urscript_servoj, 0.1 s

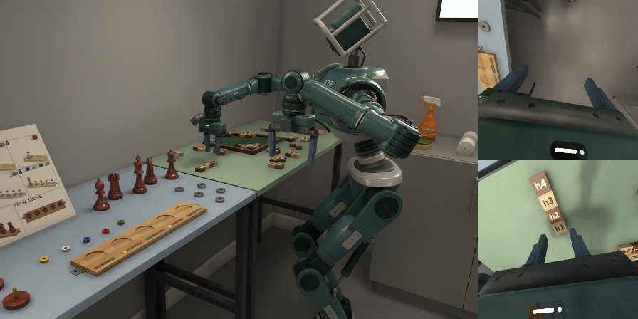R joints 89 17 -96 69 -89 84 -2, 547 -77 866, -1 -1 -100, 81 -58 0, 43. L joints 117 102 -91 125 -80 114 -95, 266 439 1013, 0 1 -100, -86 50 0, 110. Torso joints 344. Base. Camera 353 1590 1373, 5 -95 -31, -100 -6 2
servoj([1.5469, 0.2893, -1.6814, 1.2076, -1.5498, 1.4720, -0.0332]) # right
rq_move(154) # right
servoj([2.0396, 1.7806, -1.5935, 2.1846, -1.3968, 1.9849, -1.6578]) # left
rq_move(0) # left
set_torso([0.344])
set_base([0.000, 0.000, 0.0000])

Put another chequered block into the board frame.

servoj([1.5332, 0.2077, -1.6782, 1.0987, -1.5565, 1.4615, -0.1993]) # right
servoj([2.0399, 1.7804, -1.5932, 2.1851, -1.3954, 1.9850, -1.6566]) # left
set_base([0.000, 0.000, 0.0001])
